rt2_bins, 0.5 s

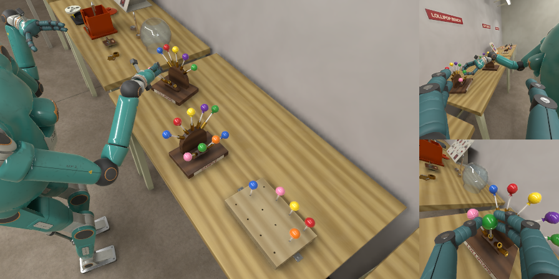R 578 149 989, 55 78 -29, 79 -39 47, 18, tips 0 -19 145, 12 16 146, -12 17 146. L 230 354 1116, 53 -85 -7, -84 -51 -18, 126, tips 0 75 145, 12 -74 147, -12 -74 147. Base. Camera 368 -861 1690, 28 59 -76, 90 -43 0

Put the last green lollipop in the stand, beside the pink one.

0 136 128 116 128 128 128 250 128 132 125 128 124 125 128 125 126 128 128 128 128 128 128 0 128 128 128 128 128 128 128 128 128 128 128 128
